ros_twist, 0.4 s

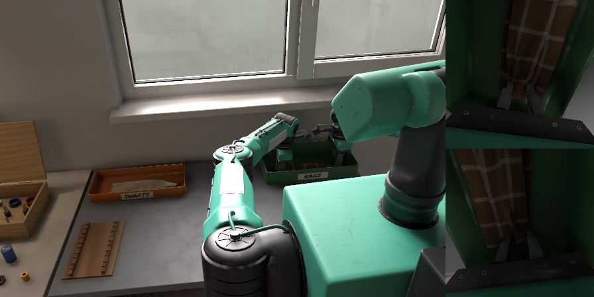R 793 -251 20, 3 1 -100, 100 -4 3, 27. L 791 -31 25, 17 0 -99, -98 4 -17, 27. Base. Camera -316 307 829, 85 -10 -52, -14 -99 -4

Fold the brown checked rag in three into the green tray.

right_twist: {linear: {x: -0.022, y: 0.001, z: 0.000}, angular: {x: -0.01, y: 0.00, z: 0.00}}
right_gripper: {position: 0.044}
left_twist: {linear: {x: -0.019, y: 0.001, z: 0.006}, angular: {x: 0.00, y: 0.00, z: 0.00}}
left_gripper: {position: 0.042}
cmd_vel: {linear: {x: 0.000, y: 0.000}, angular: {z: 0.000}}
